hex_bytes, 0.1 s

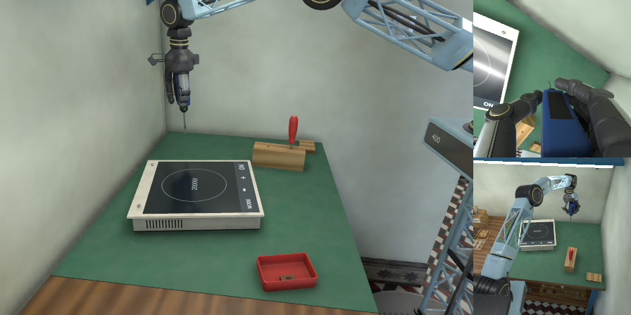R -183 316 1123, -2 100 8, -38 -8 92, 36, tips 0 -28 175, 30 13 174, 0 31 178, -30 29 178. Base. Camera 557, 2 43 90, 100 -4 0

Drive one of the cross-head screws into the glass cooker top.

8F87287F38028047A9DC4800800800800800800800800800800800800800800800
